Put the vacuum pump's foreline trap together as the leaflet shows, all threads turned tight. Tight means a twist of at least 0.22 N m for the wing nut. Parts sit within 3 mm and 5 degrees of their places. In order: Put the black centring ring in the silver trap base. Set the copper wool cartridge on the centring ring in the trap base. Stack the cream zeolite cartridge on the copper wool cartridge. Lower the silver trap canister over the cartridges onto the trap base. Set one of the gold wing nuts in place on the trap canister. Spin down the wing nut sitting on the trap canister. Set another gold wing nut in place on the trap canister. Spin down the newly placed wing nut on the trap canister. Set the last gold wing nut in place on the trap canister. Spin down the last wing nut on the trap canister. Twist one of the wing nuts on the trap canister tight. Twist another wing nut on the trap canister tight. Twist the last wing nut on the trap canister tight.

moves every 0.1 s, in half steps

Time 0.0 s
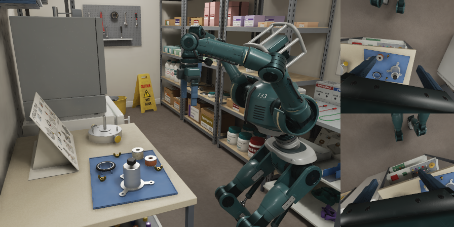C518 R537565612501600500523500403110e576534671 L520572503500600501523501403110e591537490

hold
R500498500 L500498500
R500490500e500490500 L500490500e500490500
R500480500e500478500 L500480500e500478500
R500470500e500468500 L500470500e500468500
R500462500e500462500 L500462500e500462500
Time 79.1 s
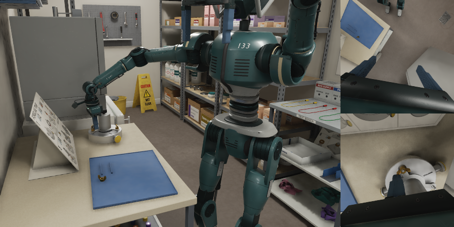C518 R408632591507600507453497588000e465543612 L522513421499600500570501428110e590478447

R442502489
R442500518
R465502548
R488500559
R519500557
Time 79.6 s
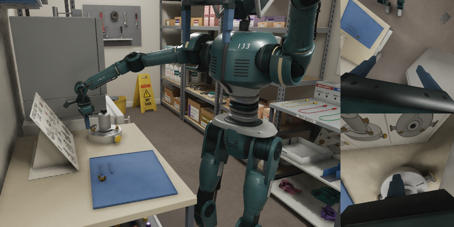C518 R397632595507600506453498588000e461547602 L522513421499600500570501428110e590478447

R545500540
R558500511
R558500482
R537500452
R513502442
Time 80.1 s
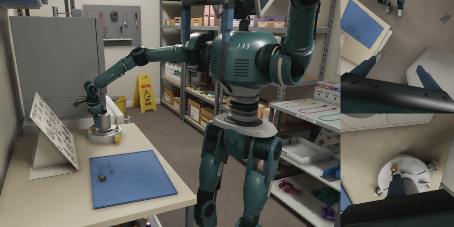C518 R409632596506600507453497588000e466541616 L522513422499600500570501428110e590478447

R479500445
R455500463
R445500492
R449500516
R469500522
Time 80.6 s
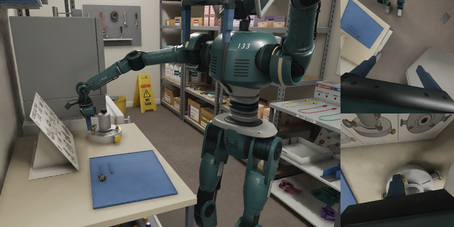C518 R401632589507600506453498588000e462546603 L522513421499600500570501428110e590478447

hold
hold
hold
R500492500501498501500
R501484493501498501510
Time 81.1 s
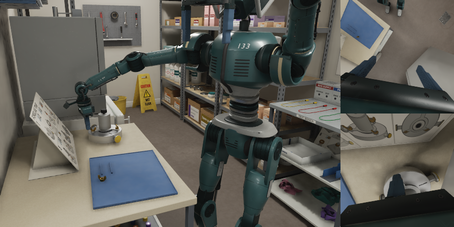C518 R398632591507600506452498588000e461547603 L522513421499600500570501428110e590478447

R510476473500494500507
R522476448499488499508
R533486420497482500500
R544496396497478500509
R551504378496474501500e490488476
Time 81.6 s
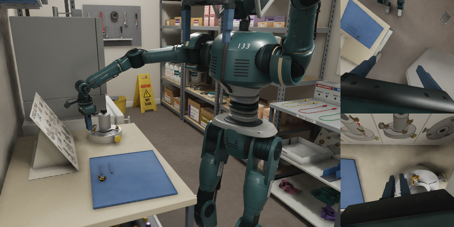C518 R404627575506600506442498582017e461543605 L522513421499600500570501428110e590478447

R552508371496472501507e488494462
R552508371494470500500
R554510369494470500507
R554510369496470501500
R554512369496472501507
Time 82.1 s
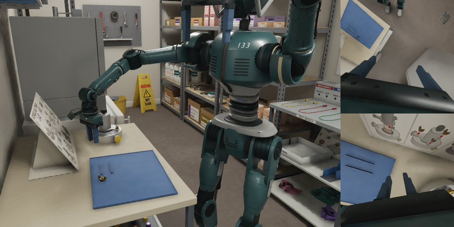C518 R417630542503600504423500564031e458543592 L522513421499600500570501428110e590478446

R555510371497472500500
R554510372499470501507
R552510371497470503500
R551510372496472501505e511512403
R547512385496474501500
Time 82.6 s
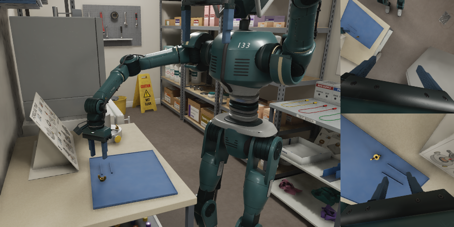C518 R430633508501600502409501542050e459547569 L522513421499600500570501428110e590478446

R539512403497478503500
R528516434499486501500
R516518459499492501500
R506520483499496501500
R501518493
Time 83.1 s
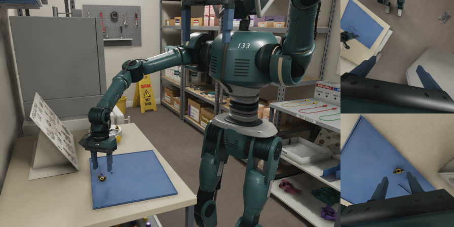C518 R437637492500600501405500530050e463551554 L522513421499600500570501428110e590478447

R500514500
R500508500
hold
hold
hold
R499504501
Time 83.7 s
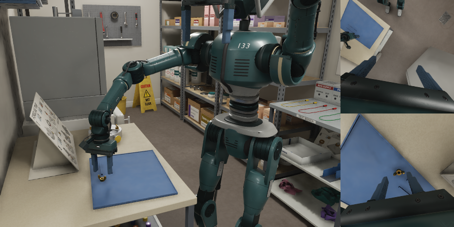C518 R436639492500600500405500530050e463552554 L522513421499600500570501428110e590478446

R496510501
R494518500500502500500
R494524500
R496526501
R496522501
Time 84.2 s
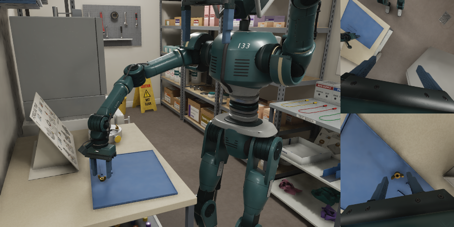C518 R435644492500600500405500531050e465555552 L522513421499600500570501428110e590478446

R497514500
R500510500
hold
hold
R500500500500502500473
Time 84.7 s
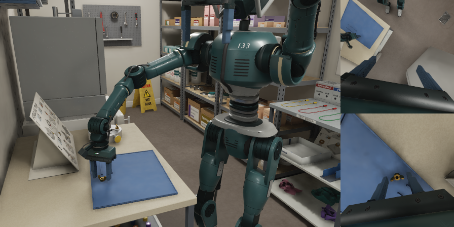C518 R435646492500600500405500531050e466557551 L522513421499600500570501428110e590478446

hold
R500500500500500500500
hold
hold
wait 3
R499490501
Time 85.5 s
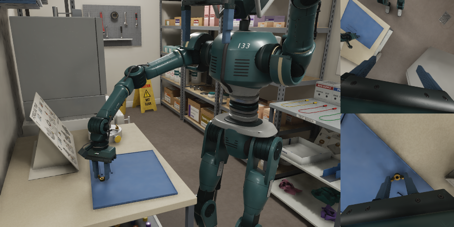C518 R435646492500600500405500531035e466557551 L522513421499600500570501428110e590478446

R499478504
R496462516500496500500
R495452532500490500500
R488444562500482500500
R483444589501476499500
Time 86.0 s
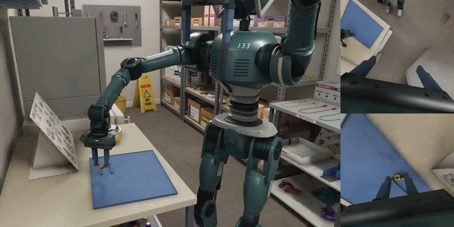C518 R433634501499600500403499522035e460550562 L522513421499600500570501428110e590478446

R479450610501470499500
R477454623501466499500
R477456628500464500500
R476458627501462499500
R474458628501462499500
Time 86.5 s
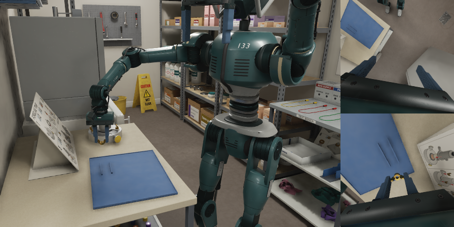C518 R428624530499600500400499495035e458540593 L522513421499600500570501428110e590478446

R474456628501464499500
R474456628500464500500
R476456627500464500500
R474456626500464500500
R473456627501464499500
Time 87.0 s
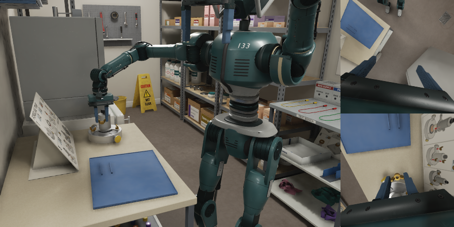C518 R422611566500600499408500460035e468535619 L522513421499600500570501428110e590478446

R474458628503464500500
R474458628501464501500
R474464628501462501500
R474470628500462500500
R474488628501462499500
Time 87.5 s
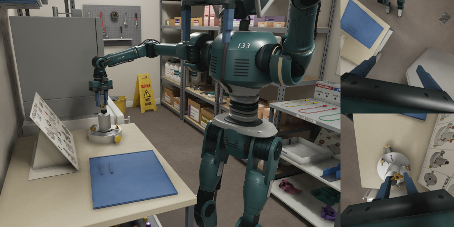C518 R416601600500600499427499432035e480533635 L522513421499600500570501428110e590478446

R475508623503464500500
R479534607501470501500e514508511 Le500500500
R482552587501474501500
R488564559501482501500
R494566537503490500500
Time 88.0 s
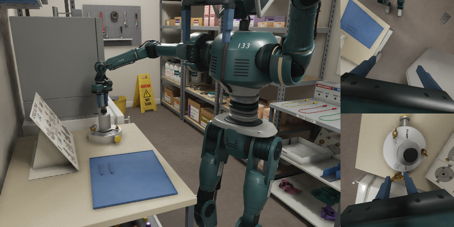C518 R412613623501600499443500417035e482534637 L522513421499600500570501428110e590478446

R497550514500496500500
R499534504
R500522500
R501518499
R501514499
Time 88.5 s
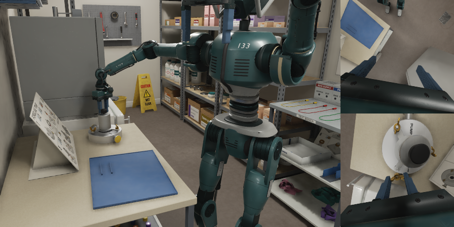C518 R412621624501600499444500417035e479535634 L522513421499600500570501428110e590478446

R500512500
R500508500
R500504500
R500502500
hold
hold
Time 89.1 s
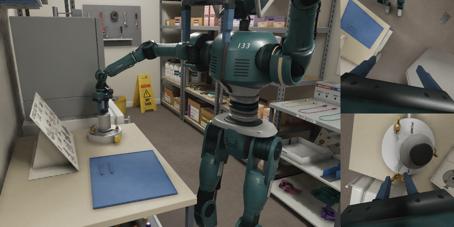C518 R412622624501600499444500417035e479535633 L522513421499600500570501428110e590478446

hold
R500502500500514500500
R501506499500532500500
R501512499497550500500
R500514497497562500500
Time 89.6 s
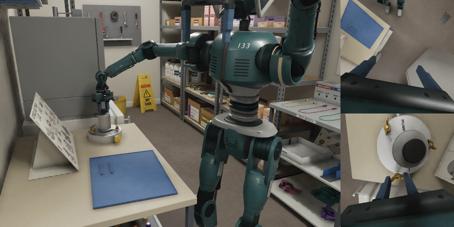C518 R412624623500600498425499434035e478535633 L522513421499600500570501428110e590478446

R500518500499554499500
R500520500499536499500
R500522500500518500500
R500522500
R501520501500502500500
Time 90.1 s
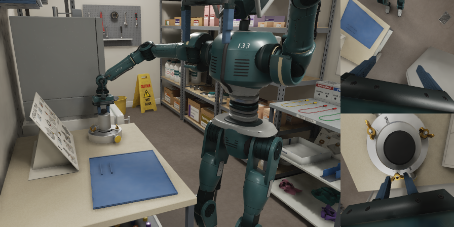C518 R412629623500600498412499453035e476536631 L522513421499600500570501428110e590478446

R501518501500502500500
R500514500500514500500
R500512500500528500500
R500506500499548499500
R501502499499562499500
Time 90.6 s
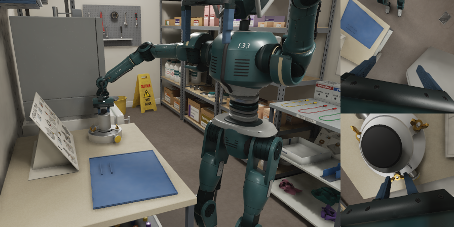C518 R412632623500600498403499477035e475537629 L522513421499600500570501428110e590478446

R501502499500558500500
R501502499500542500500
R501502499499524499500
hold
hold
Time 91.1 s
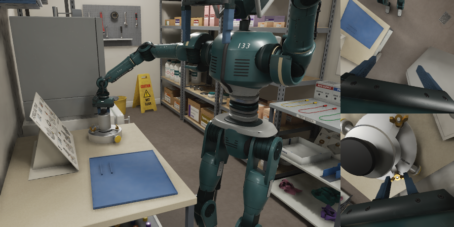C518 R412632623499600498400499504035e475537630 L522513421499600500570501428110e590478446

R501502499500500500510
R501502499500500500508
hold
hold
R500498503
R500496511
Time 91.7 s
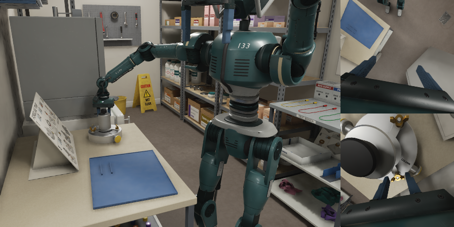C518 R412632623499600498400499504043e475537630 L522513421499600500570501428110e590478446

R500494523503500500500
R501494527504500499500
R500496525504500499500
R500498517
hold
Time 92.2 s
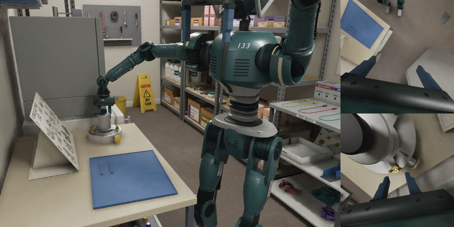C518 R412631629500600500400500504043e476537630 L522513421499600500570501428110e590478446

hold
R500500500500500500460
R499500499500500500460
R499500499500500500460
R501500499500500500467
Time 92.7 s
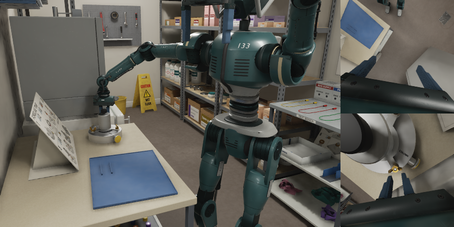C518 R412631629500600500400500504020e476537630 L522513421499600500570501428110e590478446

hold
hold
hold
hold
R501500499
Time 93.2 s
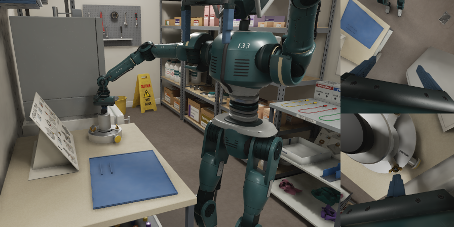C518 R412631629500600500400500504000e476537631 L522513421499600500570501428110e590478446

R520500489
R537500478
R532500461
R511500448
R481500446
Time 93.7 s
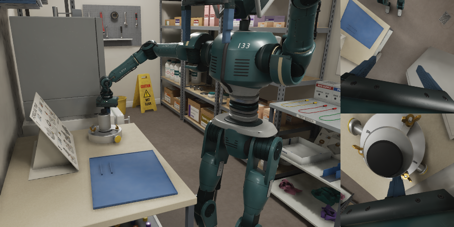C518 R417631621500600501400500504000e479535634 L522513422499600500570501428110e590478446

R457500461
R444500491
R443500519e464512454
R463500545e481508471
R488500559e496502496
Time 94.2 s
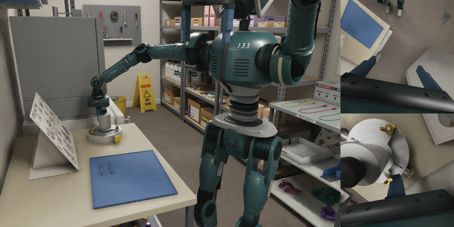C518 R406631622500600500400500504000e471538624 L522513421499600500570501428110e590478446

R522502557
R545502543
R556502509
R558502485
R536500454
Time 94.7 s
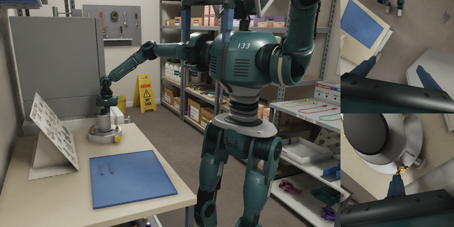C518 R417631627500600501400500504000e479536634 L522513422499600500570501428110e590478447

R509500441
R478500443
R455500460
R444500491
R443500516
